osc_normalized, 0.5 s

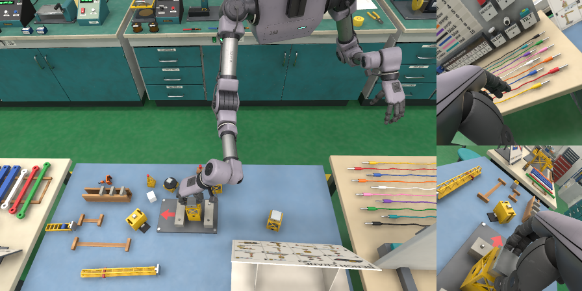R 541 -531 859, 0 -1 -100, -27 -96 1, 34, tips 14 22 124, 23 70 125, 5 70 125, -12 43 56, -28 40 51. L 396 329 968, 0 0 -100, -100 0 0, 96, tips 15 12 123, 26 -105 124, 5 -106 125, -16 -106 122, -40 -102 103. Base. Camera 1028 -508 1802, -61 12 -79, 24 97 -4

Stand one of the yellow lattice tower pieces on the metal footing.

[-0.001, 0.000, 0.036, 0.000, 0.000, 0.000, 0.19, -0.005, -0.144, 0.032, 0.007, 0.082, 0.019, 0.000, 0.083, 0.021, 0.000, 0.000, 0.000, 0.000, 0.000, 0.000, 0.000, 0.000, 0.000, 0.000, 0.000, 0.000, -1.00, 0.000, 0.000, 0.000, 0.000, 0.000, 0.000, 0.000, 0.000, 0.000, 0.000, 0.000, 0.000, 0.000, 0.000, 0.000, 0.000, 0.000, 0.000]
